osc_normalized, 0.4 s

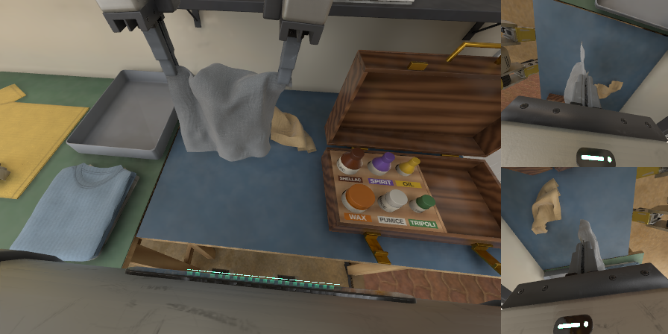R 409 -24 299, 0 7 -100, -100 1 0, 2. L 413 168 301, -1 -7 -100, 100 0 -1, 2. Base. Head 5 58. Camera 109 6 487, 53 5 -85, 9 -100 0

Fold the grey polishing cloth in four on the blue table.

[0.000, -0.005, 0.006, 0.000, 0.000, 0.000, 0.90, 0.000, -0.003, 0.007, 0.000, 0.000, 0.000, 0.91, 0.000, 0.000, 0.000, 0.000, 0.000]
